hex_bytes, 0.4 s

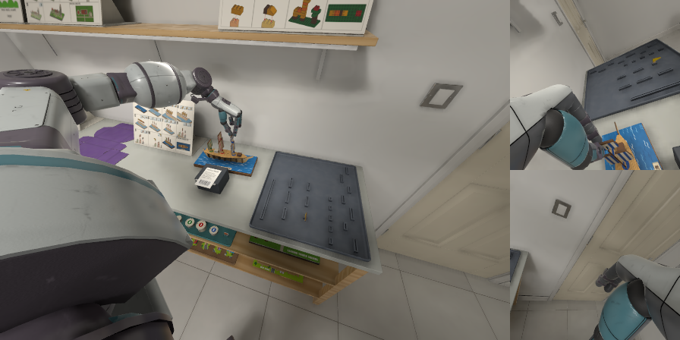R 556 143 93, 0 100 0, 74 0 68, 119, tips 21 -14 152, 30 130 154, 6 130 155. L -106 442 720, 3 100 -4, -100 4 3, 0, tips 22 -46 153, 25 -65 155, 9 -55 81. Base. Head 48 44. Camera 639, 0 69 72, 100 0 0

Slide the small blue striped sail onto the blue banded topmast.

8008008008008008000008008008008008008008008008007FB80F85B800800800FEF800800800800800800800800800800800800800800
